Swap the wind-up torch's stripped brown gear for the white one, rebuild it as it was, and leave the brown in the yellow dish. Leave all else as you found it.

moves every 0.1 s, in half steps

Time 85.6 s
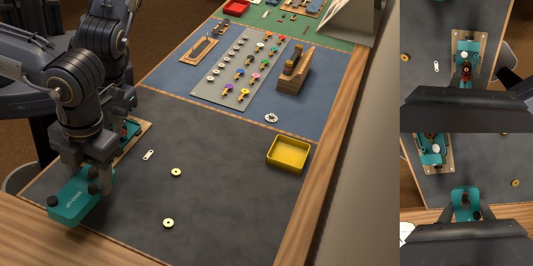C540 R460646378500600500591500459058e387580405 L462653422500600500409500541023e478545481

hold
R499498501
L500498503500500500485
hold
hold
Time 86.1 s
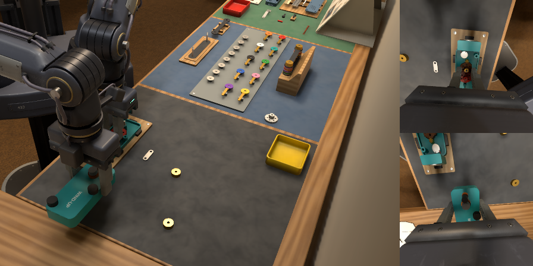C540 R460646378500600500591500459058e387580405 L462654422500600500409500541023e478545481

hold
hold
L499498501500500500497
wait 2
L500476500
L507454493
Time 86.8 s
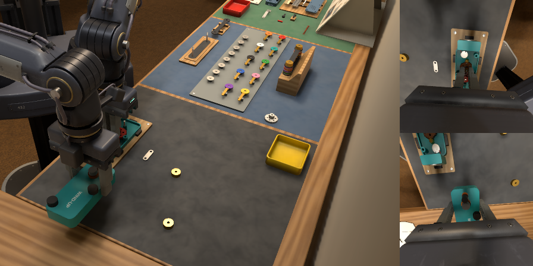C540 R460646378500600500591500459058e387580405 L462653422500600501409500541009e478545481

L532460469
L559486446
L573508435
L569522439
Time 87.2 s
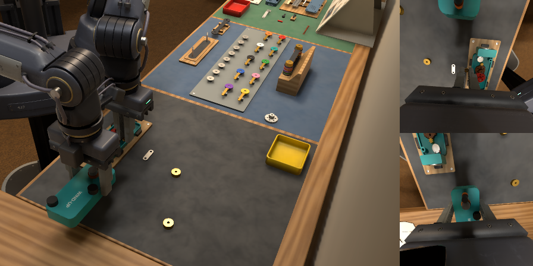C540 R460646378500600500591500459058e387580405 L471648414500600500409500541009e481548478

L543540464
L516554488
L500550500
L499536501
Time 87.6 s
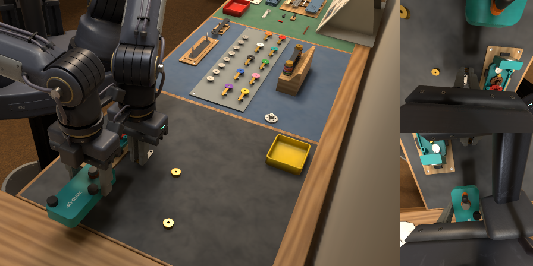C540 R460646378500600500591500459058e387580405 L478658407500600501409499541009e483554471

L499518501
L499504501499500499514
hold
hold
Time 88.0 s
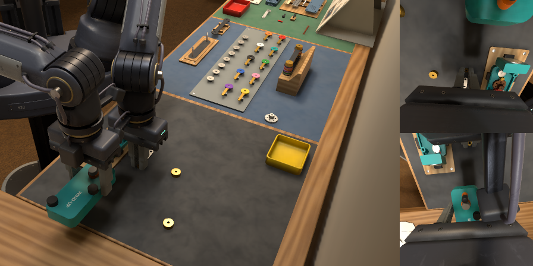C540 R460646378500600500591500459058e387580405 L478661407500600500409500541009e483555470

hold
hold
hold
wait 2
L499472501
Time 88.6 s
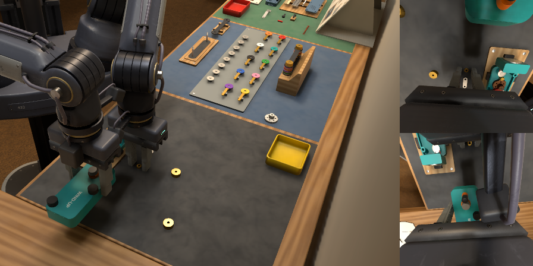C540 R460646378500600500591500459058e387580405 L478660407500600500409500541023e483555470

L496446504
L487432518
L474440536
L460462559
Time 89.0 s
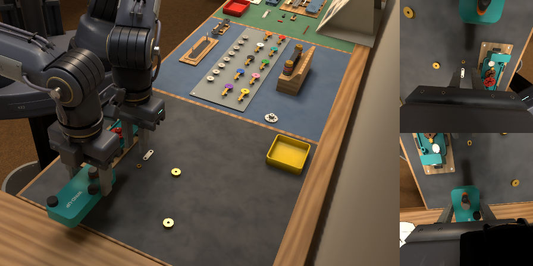C540 R460646378500600500591500459058e387580405 L476649411500600500409500541023e482549478

L451486573
L449500574
L455508563
L468520542
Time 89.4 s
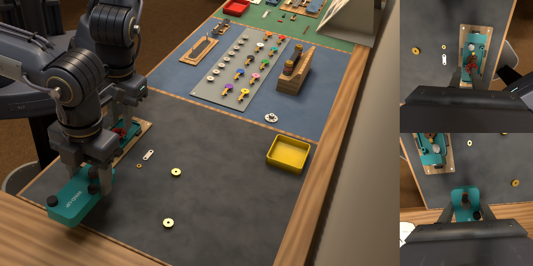C540 R460646378500600500591500459058e387580405 L467647424501600500409501541023e479543487

L486532520
L497532506
L500526503
L499512501
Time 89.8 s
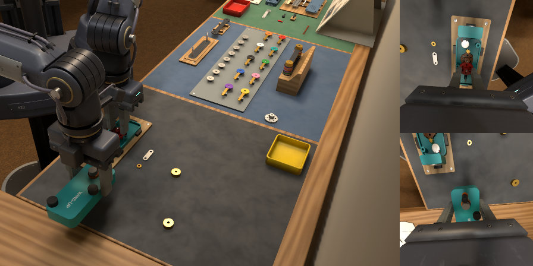C540 R460646378500600500591500459058e387580405 L464654427500600500409500541023e479544485

hold
hold
L499498501500500500485
hold
hold
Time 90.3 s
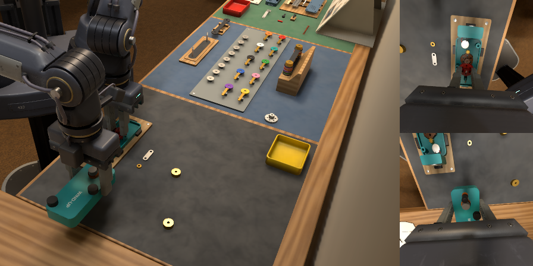C540 R460646378500600500591500459058e387580405 L464655427500600500409500541015e479544484

hold
hold
L499500501500500500497
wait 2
L499480501
L501462501
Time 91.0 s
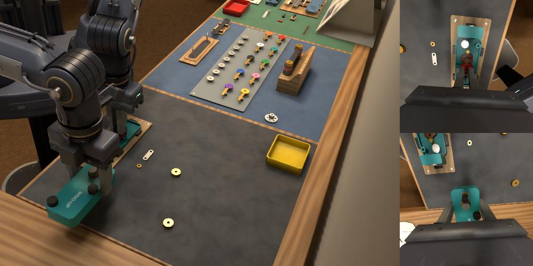C540 R460646378500600500591500459058e387580405 L464653427500600500409500541010e479544485

L514454500
L534460501
L562476498
L579496496
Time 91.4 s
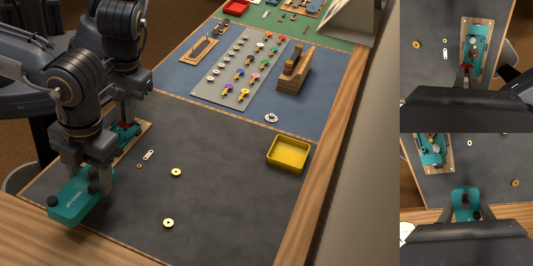C540 R460646378500600500591500459058e387580405 L471646427500600500409500541010e480542491

L578520497
L562538498
L533546499
L510546502
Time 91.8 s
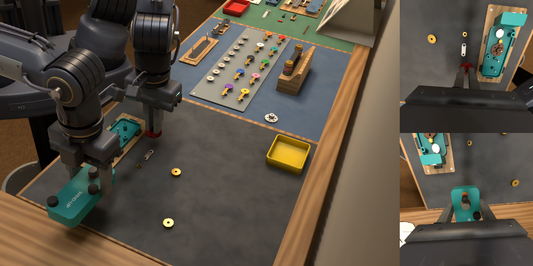C540 R460646378500600500591500459058e387580405 L484652426500600500409500541010e485545488

L499538501
L497526500
L499514501
L499504501500500500513
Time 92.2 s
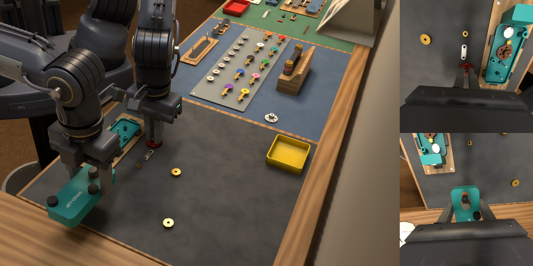C540 R460646378500600500591500459058e387580405 L485659426500600500409500541010e486547484

hold
hold
hold
hold
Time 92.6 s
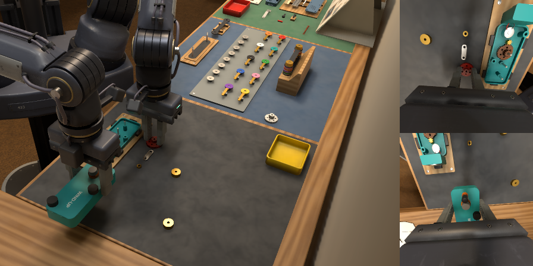C540 R460646378500600500591500459058e387580405 L485659426500600500409500541023e486547484

hold
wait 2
L497466503
L490436501
L458436494
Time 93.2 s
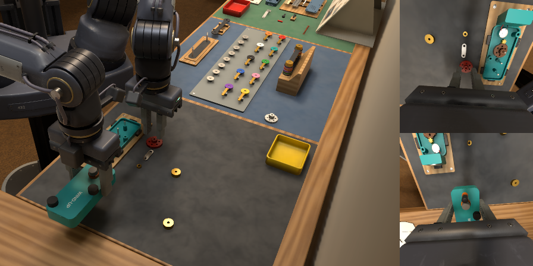C540 R460646378500600500591500459058e387580405 L484652426500600500409500541023e485545488

L422458486
L403482483
L404500484
L435522491
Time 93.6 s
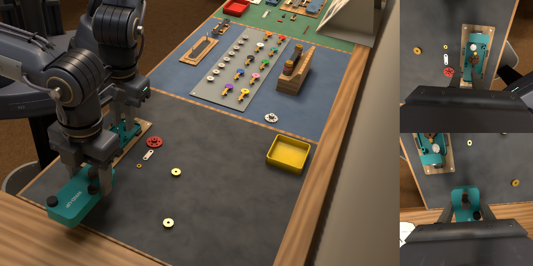C540 R460646378500600500591500459058e387580405 L466648423500600500409500541023e479543485

L468538495
L489540500
L496532501
L499518501
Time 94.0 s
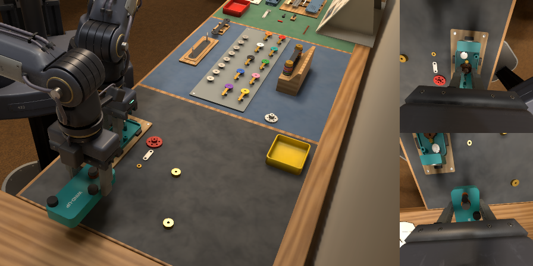C540 R460646378500600500591500459058e387580405 L462655422500600501409500541023e477546480

hold
hold
L499498501500500500485
hold
L499498501
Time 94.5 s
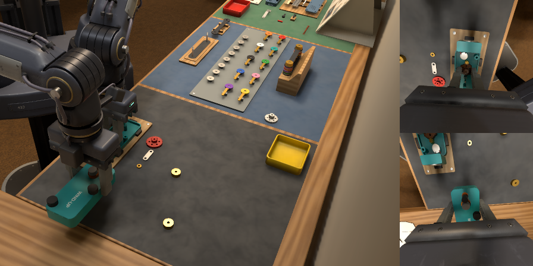C540 R460646378500600500591500459058e387580405 L462656422500600501409500541019e477546479

hold
hold
hold
L499498501499500499497
hold
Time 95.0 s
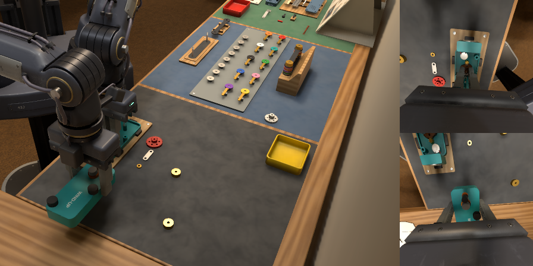C540 R460646378500600500591500459058e387580405 L462656422500600500409500541010e477546479

hold
hold
L499476501
L501454501
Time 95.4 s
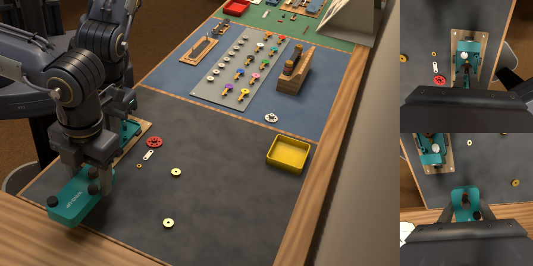C540 R460646378500600500591500459058e387580405 L462653422501600500409500541010e477545480

L513440502
L530440502
L561446500
L588458499
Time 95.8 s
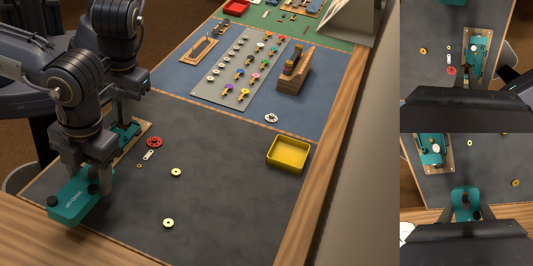C540 R460646378500600500591500459058e387580405 L471641422501600500409501541010e479543488

L602470499
L608478499
L612486500500500500500
L610494499
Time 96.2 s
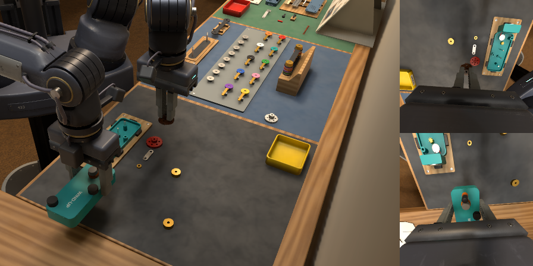C540 R460646378500600500591500459058e387580405 L495637421500600500409500541010e485544492

L608498499
L608498499
L610498499
L610500499
